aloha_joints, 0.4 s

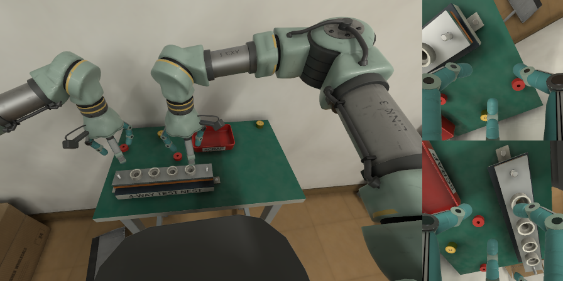R joints 105 12 -101 98 -106 96 105, 459 9 100, 0 0 -100, -63 78 0, 66, tips 0 -41 147, 36 20 146, -36 20 146. L joints 86 42 -78 102 -135 124 104, 501 216 83, 0 0 -100, 5 100 0, 65, tips 0 41 147, 35 -20 147, -35 -20 146. Torso joints 246. Base. Camera 106 -10 503, 68 -10 -72, -14 -99 0
[1.496, 0.727, -1.359, 1.782, -2.350, 2.158, 1.812, 0.46, 0.000, 0.041, 0.147, 0.035, -0.020, 0.147, -0.035, -0.020, 0.146, 1.831, 0.202, -1.767, 1.705, -1.849, 1.678, 1.840, 0.46, 0.000, -0.041, 0.147, 0.036, 0.020, 0.146, -0.036, 0.020, 0.146, 0.246, 0.000, 0.000, 0.000]

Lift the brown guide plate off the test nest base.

[1.506, 0.758, -1.313, 1.989, -2.328, 2.229, 1.959, 0.46, 0.000, 0.041, 0.146, 0.035, -0.021, 0.146, -0.036, -0.020, 0.146, 1.828, 0.269, -1.725, 1.838, -1.881, 1.716, 2.258, 0.46, 0.000, -0.041, 0.147, 0.036, 0.020, 0.146, -0.036, 0.020, 0.146, 0.246, 0.000, 0.000, 0.000]
